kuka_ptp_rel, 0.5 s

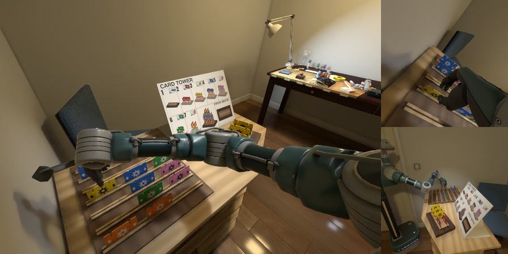R joints 56 37 -52 92 28 -92 66, 643 -202 94, -1 0 -100, 87 -49 0, 16, tips 15 31 124, 23 62 126, 7 63 125, -10 40 66, -21 39 60. Torso joints 664. Base. Camera 253 30 544, 29 -78 -56, -93 -36 2

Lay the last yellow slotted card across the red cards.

PTP_REL {A1 -1.64, A2 -0.04, A3 -0.42, A4 -0.47, A5 -1.52, A6 2.18, A7 0.79}
GRIP(11.0)
SET_thumb({thumb_x 0.0, thumb_y 4.3, thumb_z 0.0})
SET_index({index_x 0.2, index_y -5.5, index_z 0.0})
SET_middle({middle_x 0.0, middle_y -6.1, middle_z 0.0})
